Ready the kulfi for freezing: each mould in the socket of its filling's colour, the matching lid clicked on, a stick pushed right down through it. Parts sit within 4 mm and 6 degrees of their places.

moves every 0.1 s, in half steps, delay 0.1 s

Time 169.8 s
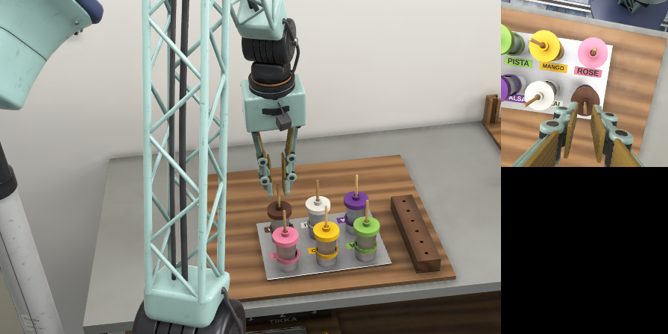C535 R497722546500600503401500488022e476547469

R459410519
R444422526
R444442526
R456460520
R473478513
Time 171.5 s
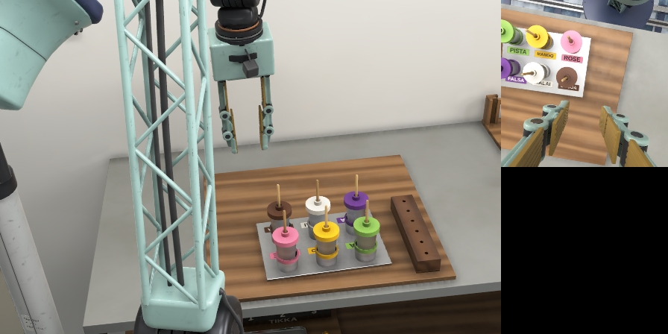C535 R484698552500600503401500488050e468543456

done
